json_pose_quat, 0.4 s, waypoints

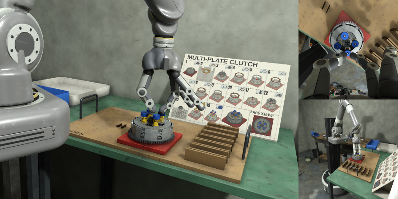R 484 10 135, 0 0 -100, 84 -54 0, 7, tips 0 -16 176, 30 113 167, 0 14 178, -30 124 157. Camera -69 -545 360, 66 71 -25, 74 -66 7
{"arm": {"position": [0.484, 0.010, 0.135], "rotation": [0.001, 0.878, 0.478, 0.001], "gripper": 0.007, "thumb": [0.000, -0.016, 0.176], "index": [0.030, 0.113, 0.167], "middle": [0.000, 0.014, 0.178], "ring": [-0.030, 0.124, 0.157]}}

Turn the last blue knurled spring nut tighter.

{"arm": {"position": [0.484, 0.009, 0.127], "rotation": [0.001, 0.864, 0.503, 0.001], "thumb": [0.000, -0.017, 0.176], "index": [0.030, 0.119, 0.161], "ring": [-0.030, 0.125, 0.157]}}
